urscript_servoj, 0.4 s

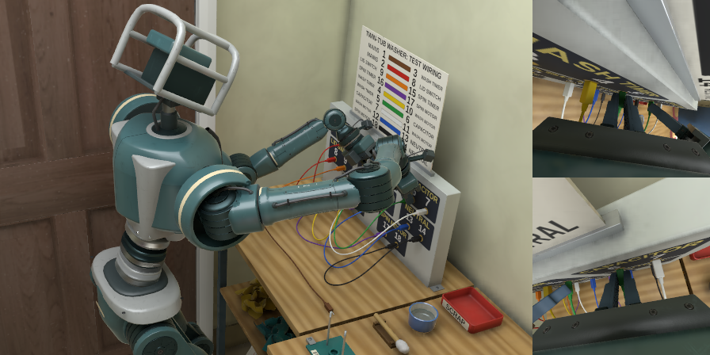R joints 108 33 -113 84 -95 55 -116, 634 -160 216, 50 10 -86, -11 -98 -18, 11. L joints 53 -10 -12 69 31 -82 29, 647 -36 214, 44 -60 -67, -8 -76 64, 11. Torso joints 395. Base. Camera -506 -1315 1149, 45 74 -49, 87 -49 5
servoj([1.8781, 0.5721, -1.9644, 1.4574, -1.6518, 0.9603, -2.0314]) # right
rq_move(230) # right
servoj([0.9330, -0.1795, -0.2159, 1.2109, 0.5377, -1.4293, 0.5148]) # left
rq_move(230) # left
set_torso([0.395])
set_base([0.000, 0.000, 0.0000])

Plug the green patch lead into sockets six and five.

rq_move(195) # right
rq_move(200) # left
set_base([0.000, 0.000, 0.0001])
